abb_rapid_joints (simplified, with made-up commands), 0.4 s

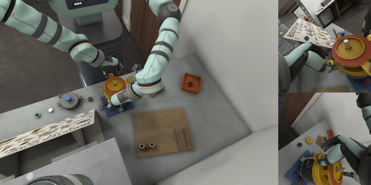R joints 128 42 -128 117 103 -4 -6, 423 -7 174, 17 -1 -99, 1 100 0, 35, tips 8 12 105, 20 60 105, 5 59 106. L joints 90 26 -72 54 140 -78 -22, 560 -36 173, -19 0 -98, -8 100 1, 38, tips 20 -9 105, 20 -59 106, 6 -60 105. Torso joints 229. Base. Camera 803 -100 760, -38 25 -89, 40 91 8
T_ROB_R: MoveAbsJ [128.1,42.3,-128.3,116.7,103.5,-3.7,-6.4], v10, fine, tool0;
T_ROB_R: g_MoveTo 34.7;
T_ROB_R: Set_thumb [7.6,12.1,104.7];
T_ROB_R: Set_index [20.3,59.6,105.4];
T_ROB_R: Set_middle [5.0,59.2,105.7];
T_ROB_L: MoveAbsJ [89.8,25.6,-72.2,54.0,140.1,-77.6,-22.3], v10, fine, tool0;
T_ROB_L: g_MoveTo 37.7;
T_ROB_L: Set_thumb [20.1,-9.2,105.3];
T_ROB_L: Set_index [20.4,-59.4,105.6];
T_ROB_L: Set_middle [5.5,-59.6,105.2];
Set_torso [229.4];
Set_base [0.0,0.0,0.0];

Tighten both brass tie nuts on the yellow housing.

T_ROB_R: MoveAbsJ [110.4,54.4,-109.4,114.1,118.1,-24.5,-29.5], v200, fine, tool0;
T_ROB_R: g_MoveTo 26.3;
T_ROB_R: Set_thumb [13.1,20.2,104.7];
T_ROB_R: Set_index [20.3,59.8,105.4];
T_ROB_R: Set_middle [5.0,59.3,105.6];
T_ROB_L: MoveAbsJ [86.9,34.4,-72.2,67.7,136.3,-72.0,-17.9], v150, fine, tool0;
T_ROB_L: g_MoveTo 26.6;
T_ROB_L: Set_thumb [11.9,-19.9,104.5];
T_ROB_L: Set_index [20.4,-59.5,105.5];
T_ROB_L: Set_middle [5.6,-59.7,105.2];
